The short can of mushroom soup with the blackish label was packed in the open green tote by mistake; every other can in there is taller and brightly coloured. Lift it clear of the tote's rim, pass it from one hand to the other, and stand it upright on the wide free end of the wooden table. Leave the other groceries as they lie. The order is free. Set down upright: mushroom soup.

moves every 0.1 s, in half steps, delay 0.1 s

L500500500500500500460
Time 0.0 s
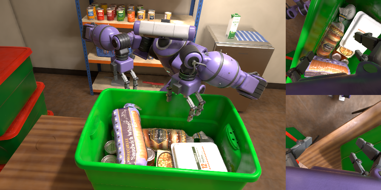C536 R476643469500600500565500424128e426596535 L544632411500600500565500424128e618609423

L501504493500504500460
L500508482500510500460
L500512473500526500500
L499514467498550499460
L499514467498574499464
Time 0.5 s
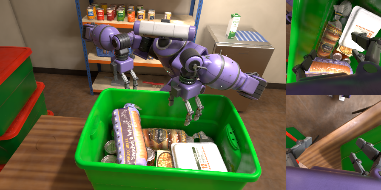C536 R476643469500600500565500424128e426596535 L544634407500600500552500415106e618609423

L501510472498594499500
L501510474500606497500
L500510479500608497500
L499508483501608498500
L501506487501608498500
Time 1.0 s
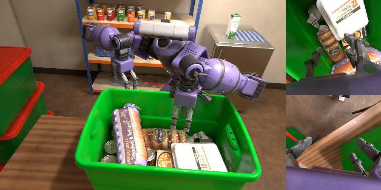C536 R476643469500600500565500424128e426596535 L544637399502600500462500408079e617609423

L502504489500608497500
L502504491500608497500
L501502493503610497500
L500502494503608497500e499492502
L498500496503604497500
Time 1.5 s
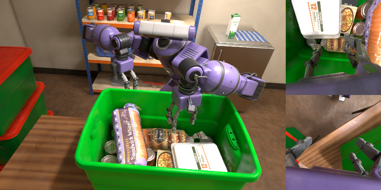C536 R477643469500600500565500424128e426596535 L544638397503600499403503477079e616609422

L500502497503600497500
L500500497503584497500
L501500498503564497500
L500500500501538498500
L500500500500514500500
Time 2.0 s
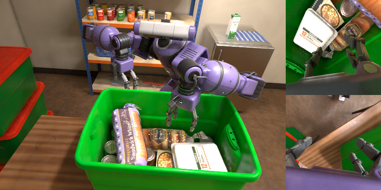C536 R476643469500600500565500424128e426596535 L544639396505600498421505561079e615608422

hold
L500500500500500500500
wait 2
R500498500 L500502500
R500492500e498512493 Le503492503
R500486500e498516490 Le505486504
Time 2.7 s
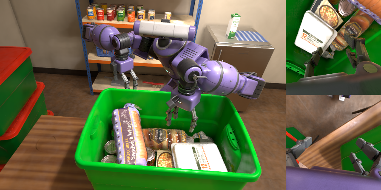C536 R476643469500600500565500424128e426596535 L544639396505600498423505563079e616608422

R500480500e499510492 Le506480505
R500476500e502500494 Le507476504
R502470501e504492495 L500502500e509472505
R500466500e504488495 Le510468506
R500466500e505484497 Le510466506
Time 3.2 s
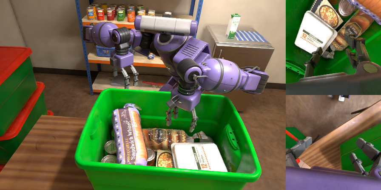C536 R477636469500600500565500424128e426597533 L544639396505600498422505563079e617602423

R501462498e505478497 Le509462508
R500462500e507480495 Le508466507
R500460500e507480495 Le507470504
R500460500e507474498 Le506462505
R500462500e507474498 Le506460505
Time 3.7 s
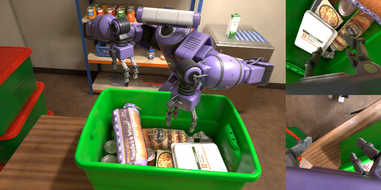C536 R477624469500600500565500424128e428592532 L544639396505600498422505563079e619592425

R500466500e506476500 L500500503e506460505
R498470499e506478500 Le505460504
R500476500e504484498 Le503468503
R500480500 L500498500e500476503
R500486500 Le502482504
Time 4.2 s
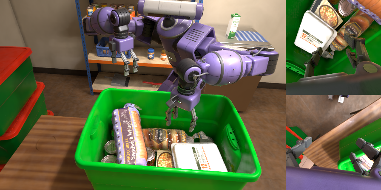C536 R477616469500600500565500424128e429586532 L544639396505600498423505563079e620581426

R500490500e504504493 L501496498
hold
hold
hold
L499500502
hold
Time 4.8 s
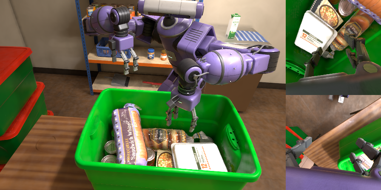C536 R477615469500600500565500424128e430586531 L544639396505600498422505563079e620579426

L500500500
L500500500
L496502502500502500500
L492506506500504500500
L489510506501506498500
L488512508501508498500
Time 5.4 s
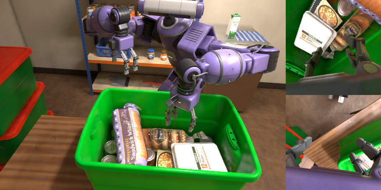C536 R477614469500600500565500424128e430586531 L543639397505600498423505564079e620578426

L485514511500508497500
L485514514500508497500
L488516514500510497500
L492518512500510497500
L495518512500510497500e487484497
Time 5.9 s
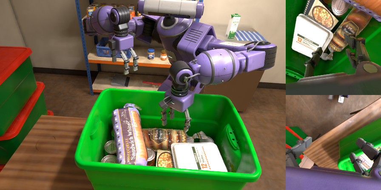C536 R476614469500600500565500424128e430586531 L539643400507600498429507570079e615574425

L498516509500510497500e487486499
L503514508498508496500e493494499
L510514506498506496500e488454514
L517510502500504497500e486438519
L531504498498502496500e496428529
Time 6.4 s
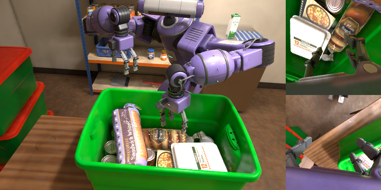C536 R477615469500600500565500424128e430586531 L539649403511599496436510576079e612571425

L546504495e507428535
L556504493498496499500e514438539
L556504493498492499500e519452536
L548504497498492499500e518468529
L544504498500494500500e519474527
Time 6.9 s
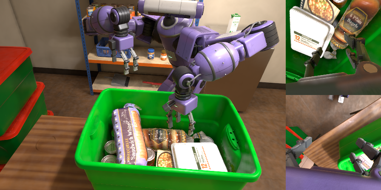C536 R477614469500600500565500424128e430586531 L548650402513599495435512575079e613556433

L544504501500492503500e523480528
L544502501500490503500e525482530
L543502503502490504500e523486528
L537504503502490504500e526490525
L533504505500492506500e523492523
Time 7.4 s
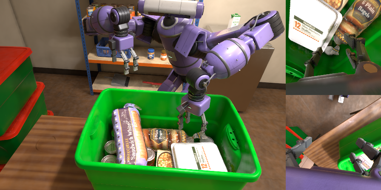C536 R477614469500600500565500424128e430586531 L560651402510599496429510569079e620551441

L530506505502492504500e521494521
L526504504502492504500e518498519
L520504504500494503500e515498516
L514502505500496503500e511498512
L509502505e508500507
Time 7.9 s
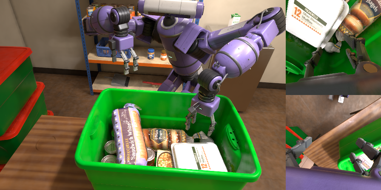C536 R477614469500600500565500424128e430586531 L568652403505600497423506564079e625549446

L503502503
hold
hold
hold
L513510503498498499497
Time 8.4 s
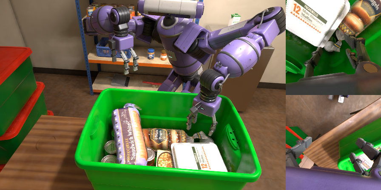C536 R476614469500600500565500424128e430586531 L569652404505600498423505563079e626549447

L525522508
L539536513497500495500
L548546515497500492500
L540552511497500495500
L527554505497500497500
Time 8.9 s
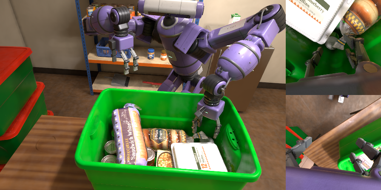C536 R477614469500600500565500424128e430586531 L577660406509600496423509563076e626547449

L516556503
L508554499
L505548497
L503542497
L504538498
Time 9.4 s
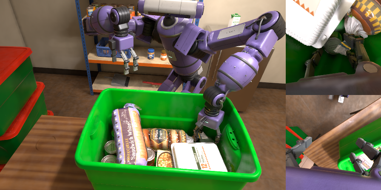C536 R477614469500600500565500424128e430586531 L582676407510599495423511562076e624552442

L503530500
L501516498
hold
L500500500
L500500500500500500460
L500500500500500500460
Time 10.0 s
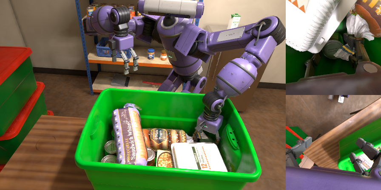C536 R477614469500600500565500424128e430586531 L582681406510599495423511562076e623556439

L500500500500500500460
hold
hold
L500500500500500500460
L500500500500500500490
L501500498501500498490
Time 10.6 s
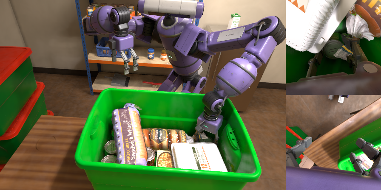C536 R477614469500600500565500424128e430586531 L582681407510599495423511562064e623556439

L500500500500500497490
hold
hold
L501502498500500500500
hold
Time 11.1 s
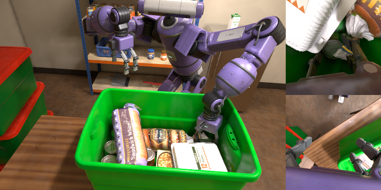C536 R477614469500600500565500424128e430586531 L582681407510599495423511562064e623556439

hold
L500500500
hold
hold
R501498498497498500476 L497492503503496500500
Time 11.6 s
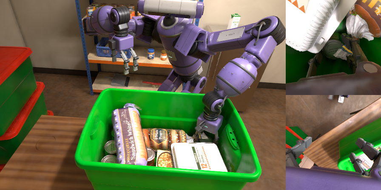C536 R477614469500600500565500424128e430586531 L582681406510599495423511562064e623556439

R504498495493494502500e499482507 L495482506504490501500
R505496494490490505500e498470511 L491466508507482501500
R507492492486488507500e498466517 L487452512511478502500e504496511
R511490488482484505500 L489432509509486502500
R513488485479480508500e499458523 L496416502506496502500
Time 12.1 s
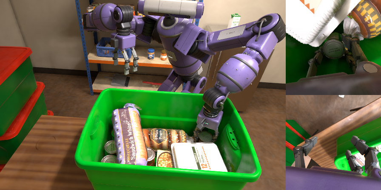C536 R478614467497600493570497429103e429581533 L580675408509600502415507553063e624554441

R515490486476478509500e499456526 L503404500
R516486485474476509500e496476523 L507396498500502500500
R517486483474476509500 L510396498e527472558
R516488482474476509500 L504398501500496500500
R516486482472476510500 L476398500500474503500
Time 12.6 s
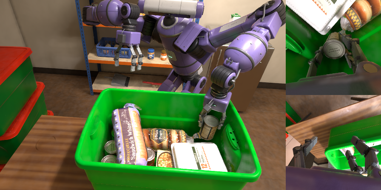C536 R482610462492594467585489449104e428574539 L581646409508600505415504552063e629544455

R516486482472476510500 L446400501502450504500e499496504
R516486482474474509500e492520509 L431402500503440503500e491502489
R516488482475474510500e491528508 L428402501503436503500e489504482
R516488482474476512500 L429400502502436504500e491510476
R517486483472476510500 L429402502500436506500e492516469
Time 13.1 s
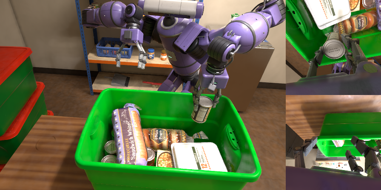C536 R487606457494582443596489474104e426578542 L566618409502600509400502504063e629543457

R520486483474476509500 L431412506502436504500e489524461
R517486483474476509500 L428424509502434504500e483524456
R516486482474474509500 L427438513503434505500e476512463
R517486483472474510500 L426452518503434505500e470492479
R517486483472476510500 L426466523502436504500e469494481
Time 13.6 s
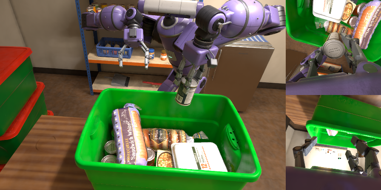C536 R491603452502566425600494498104e424584546 L548598411493599509413498450063e625547447

R519486485474476509500 L425478528500436506500e470494482
R517486483474476509500 L427486529502434507500e471490488
R517486483472476510500 L426490531503434505500e466488487
R515488486475476510500 L426490531503434505500e462486488
R513488488478478507500 L426490531500436506500e460478497
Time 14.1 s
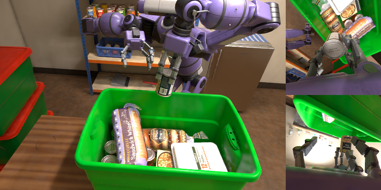C536 R497598447517544412597508523104e422592550 L525592420485599503465498406063e615544443

R512490489481482507500 L431492530500440506500e458474503
R511492491485486505500 L439494527500446506500e459474507
R508494494489490504500 L454494519502460504500e469484502
R505496497493494502500 L470494513502474504500e479492497
R504500498496496502500 L485496505500486503500e491498498
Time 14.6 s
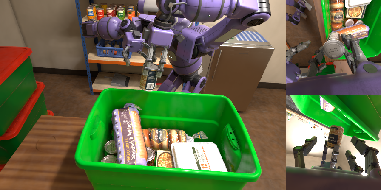C536 R500596445527533409592518534104e421598553 L510590426483598496510498401063e604537444

R501500498 Le497500500
hold
hold
R508504485501502498488
R513508466504502498500
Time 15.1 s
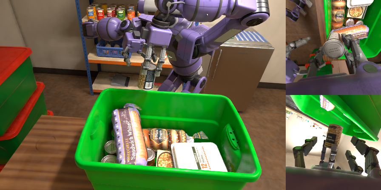C536 R500596444528531409592519535104e421598554 L508590427482598495517498401063e602537443

R519512450506500500500
R522516445506502500500
R519516448
R515516455501500498500
R512514462
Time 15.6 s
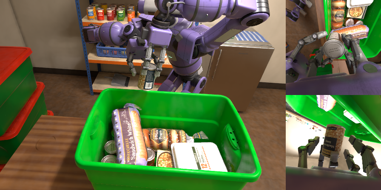C536 R505599432527535410592517534092e425600539 L508590427482598495517498401063e602537443

R509512471
R506508484
R501502496
hold
R500498500500500500460
R500500500500500500460
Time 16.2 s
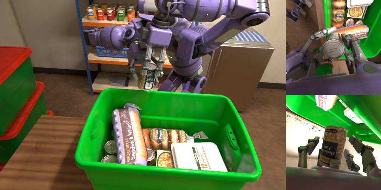C536 R507602425528535410592516535092e428602534 L508590427482598495517498401063e602537443

R500500500500500500460
hold
hold
R502500501500500500460
R500500500500500500460
